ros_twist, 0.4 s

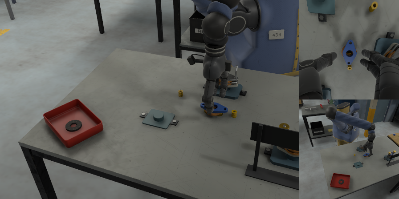R 578 -489 57, 0 1 -100, -81 58 0, 70, tips 0 -47 175, 15 46 177, -15 46 177. Base. Camera 1473 -818 773, -80 10 -59, 19 98 -8

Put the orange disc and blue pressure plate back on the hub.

twist: {linear: {x: 0.008, y: -0.003, z: -0.083}, angular: {x: 0.00, y: 0.00, z: 0.00}}
gripper: {position: 0.070}
thumb: {thumb_x: 0.000, thumb_y: 0.000, thumb_z: 0.000}
index: {index_x: 0.000, index_y: 0.000, index_z: 0.000}
middle: {middle_x: 0.000, middle_y: 0.000, middle_z: 0.000}
cmd_vel: {linear: {x: 0.000, y: 0.000}, angular: {z: 0.000}}
